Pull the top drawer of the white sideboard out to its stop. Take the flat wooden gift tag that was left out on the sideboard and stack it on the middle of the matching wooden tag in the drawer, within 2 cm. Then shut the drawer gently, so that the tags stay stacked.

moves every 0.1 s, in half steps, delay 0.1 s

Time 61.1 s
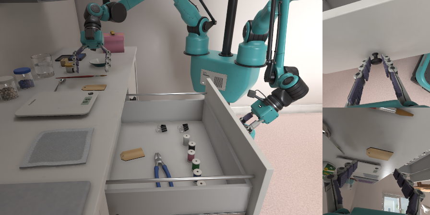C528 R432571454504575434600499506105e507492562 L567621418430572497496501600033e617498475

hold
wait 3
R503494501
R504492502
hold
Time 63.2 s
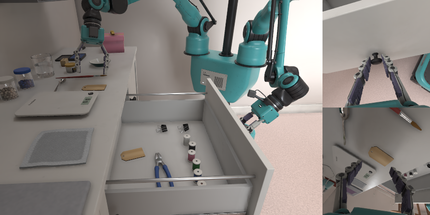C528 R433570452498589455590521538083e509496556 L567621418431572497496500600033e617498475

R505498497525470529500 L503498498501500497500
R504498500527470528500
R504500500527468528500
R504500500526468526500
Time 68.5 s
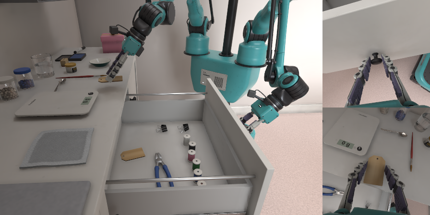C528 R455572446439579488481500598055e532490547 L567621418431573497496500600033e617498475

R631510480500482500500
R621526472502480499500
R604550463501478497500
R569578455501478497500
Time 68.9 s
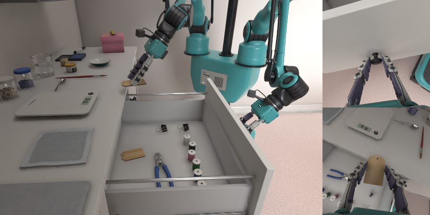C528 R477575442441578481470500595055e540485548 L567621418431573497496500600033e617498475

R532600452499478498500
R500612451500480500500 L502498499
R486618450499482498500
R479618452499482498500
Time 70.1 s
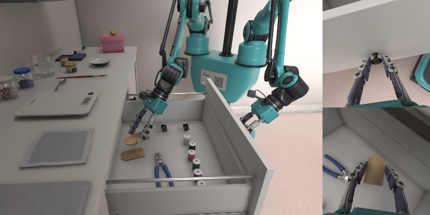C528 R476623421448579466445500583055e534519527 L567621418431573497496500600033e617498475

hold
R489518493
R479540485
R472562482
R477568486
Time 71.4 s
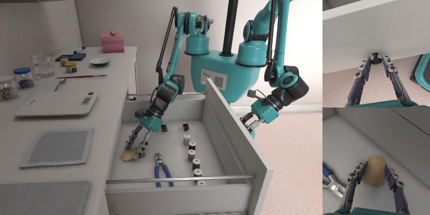C528 R472639417448578465445500583055e531536523 L567621418431573497496500600033e617498475

R501504502
R499500503501500497514
R499498503
hold
hold
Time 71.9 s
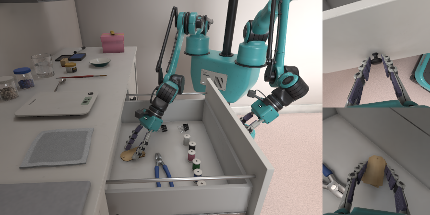C528 R472639417448578466444500583062e531536523 L567621418431573497496500600033e617498475

hold
hold
R501492502
R505474504
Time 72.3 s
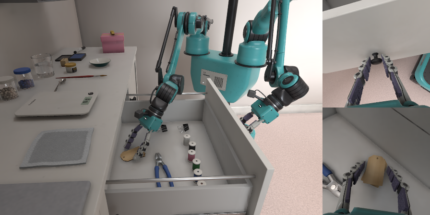C528 R471639417449579466444500583069e531536523 L567621418431573497496500600033e617498475

R511452510
R518428524
R522414543
R524410565
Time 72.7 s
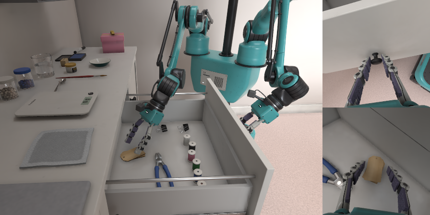C528 R473631419449579466444500583069e532529524 L567621418431573497496500600033e617498475

R527412585
R527416596
R527418604
R528420605
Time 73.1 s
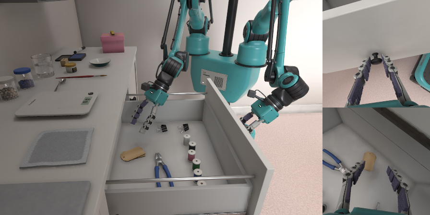C528 R478617433449578465444500583069e534509531 L567621418431573497496500600033e617498475

R528420605
R527418604
R527416604
R526416602
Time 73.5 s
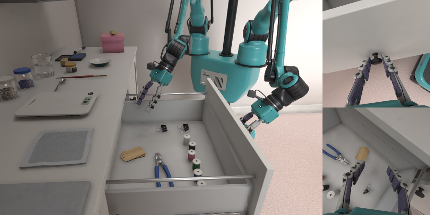C528 R482604450449578465444500583069e538491543 L567621418431573497496500600033e617498475

R527416601
R528414598
R528412598
R527414594
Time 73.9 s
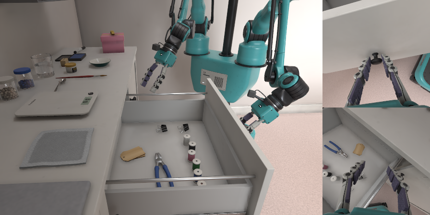C528 R487589467449579465444500583069e543476559 L567621418431573497496500600033e617498475

R525422586
R520436570
R514454550
R508472528
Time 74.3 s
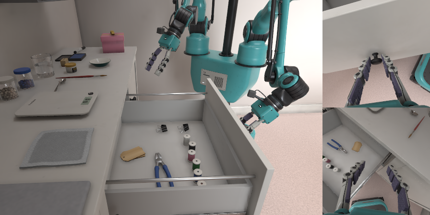C528 R491577481449579466444500583069e548466578 L567621418431573497496500600033e617498475

R503486512
hold
hold
L486498500
L466498498
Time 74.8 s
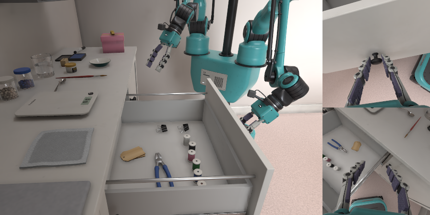C528 R492575483449579466444500583069e550465582 L567621418431573497496500600033e617498475

L440498497
L412498495
L393498494499498503500
L378498493
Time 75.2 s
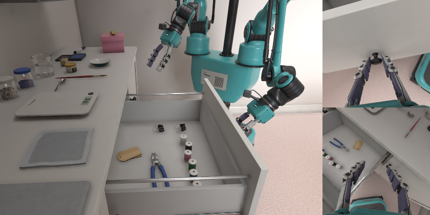C528 R493575483448579466444500583069e550465582 L562621418432573497496500600033e613498475

L374498494499500506500
R503498501 L374498494
L375498493
R501498502 L374498494
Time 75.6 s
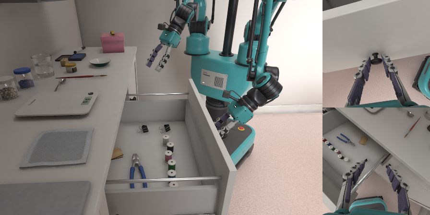C528 R492575483448579466445500583069e550465582 L543621417432573497495499600033e603500476

L374498494499500506500
L372498495
L372498495
L372498495499500506500
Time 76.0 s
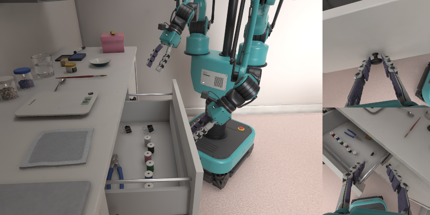C528 R492575483448579466445500583069e550465582 L524621416431573497495499600033e594503477

L372498495
R498498501 L372498495497500507500
L372498495
L374498494
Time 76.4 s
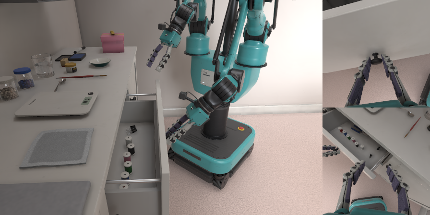C528 R492575483448579466444500583069e550465582 L505621415431572497495499600033e585507479

L379498495499500506500
L389498496
L406498497
L421498497499500506500
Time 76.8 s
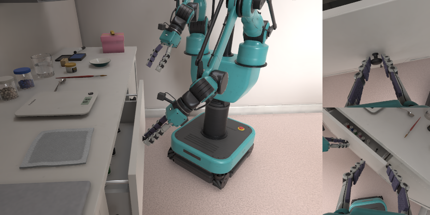C528 R492575483448579466444500583069e550465582 L487621414430571497495499600033e577514481

L438498499
L448498499
L455498500
L457498499498500504500
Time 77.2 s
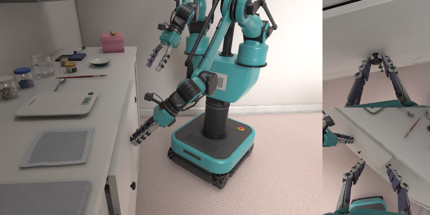C528 R492575483448579466444500583069e550465582 L477621413429571497495499600033e573518481

L458498500
L460498499
L469498500
L481498500498500504527
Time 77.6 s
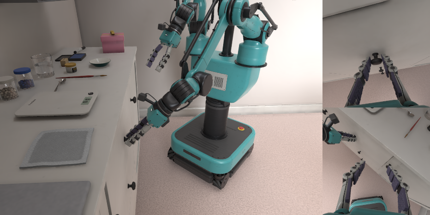C528 R492575483449579466444500583069e550465582 L471621413429570497495499600033e571521482

L491498501
L496498500
L504498502
hold
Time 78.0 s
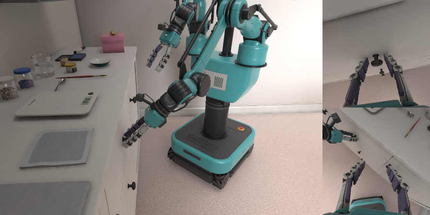C528 R492575483449579466444500583069e550465583 L469622413428570497495500600059e570522482

L504494502500500500500
R501496502
hold
hold
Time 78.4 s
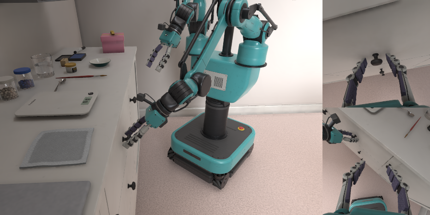C528 R492575483449579466444500583069e550465583 L470621413428569497495500600060e570521482

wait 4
L499494503
hold
L500494504
hold
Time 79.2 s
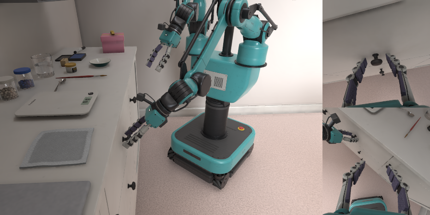C528 R492575483449579466444500583069e550465583 L470621413428569497495500600060e571521482

hold
hold
L515488502500500500505
L534478502500500500515
L559464504
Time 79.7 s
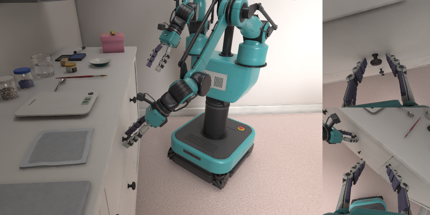C528 R492575483449579466444500583069e550465583 L470621414428569497495500600060e571520482

L576454505500500500524
L583450505
L583452505500500500505
L573458504
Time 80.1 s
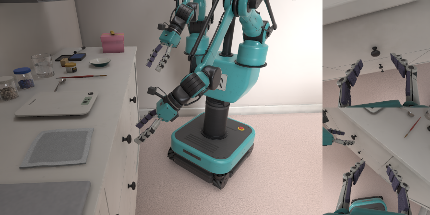C528 R492575483449579466444500583069e550465583 L481615414428569496495500600085e576511483

L557468505
L534478505
L515488502
hold
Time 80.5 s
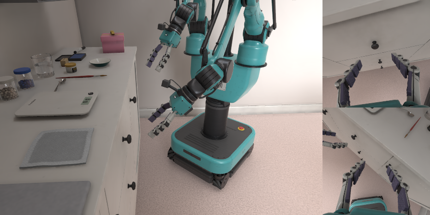C528 R492575483449579466444500583069e550465583 L492609414428569496495500600090e582503484

hold
hold
hold
hold
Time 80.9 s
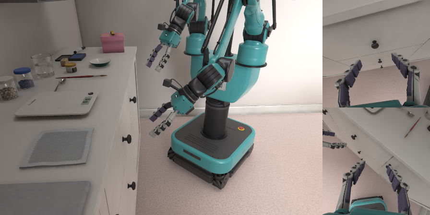C528 R492575483449579466444500583069e550465583 L493609414428569497495500600090e582503484

hold
hold
hold
hold
